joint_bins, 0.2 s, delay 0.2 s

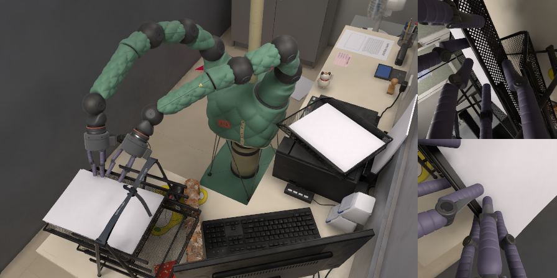R joints 4 38 16 52 -4 44 -107, 782 -227 950, 48 23 -85, 85 10 51, 21. L joints -30 37 60 21 -71 30 164, 767 -160 957, 83 -14 -54, -55 -7 -83, 48. Torso joints 112. Camera 1233 501 1948, -57 -35 -75, -48 88 -4

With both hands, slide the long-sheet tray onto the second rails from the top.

128 128 128 128 128 128 128 0 128 128 128 128 128 128 128 119 128
